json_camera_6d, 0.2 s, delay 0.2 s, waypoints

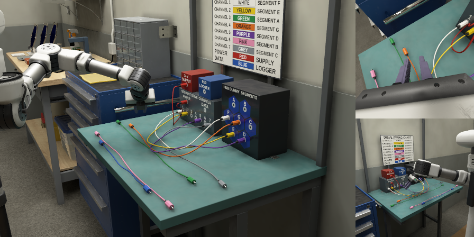R -151 -36 1589, -7 45 89, 99 -9 12, 23. Base. Camera 563, -4 -95 -32
{"arm": {"position": [-0.151, -0.036, 1.589], "rotation": [-0.133, -0.887, 0.443, 0.989, -0.087, 0.123], "gripper": 0.023}, "base": [0.000, 0.000, 0.000]}

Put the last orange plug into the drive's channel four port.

{"arm": {"position": [-0.176, -0.035, 1.627], "rotation": [-0.240, -0.877, 0.416, 0.954, -0.133, 0.269], "gripper": 0.023}, "base": [0.000, 0.001, 0.000]}
